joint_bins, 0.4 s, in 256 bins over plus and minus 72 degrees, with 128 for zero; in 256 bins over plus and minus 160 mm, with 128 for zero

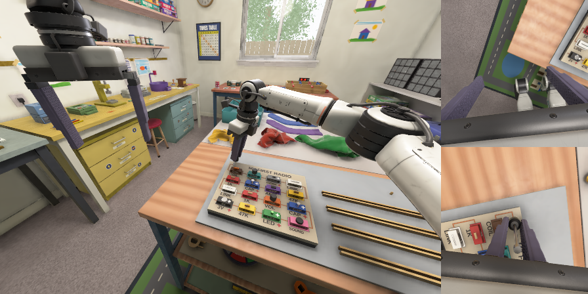R joints 99 28 -91 62 -84 87 -4, 621 -191 85, 13 10 -99, 62 -78 0, 24. L joints 139 19 -121 70 -44 97 -139, 487 147 277, 0 0 -100, 0 -100 0, 128. Torso joints 200. Base. Camera 158 -20 431, 83 -19 -53, -22 -97 0

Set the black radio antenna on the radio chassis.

128 126 128 126 128 128 128 0 128 128 128 128 128 128 128 255 128 128 128 128
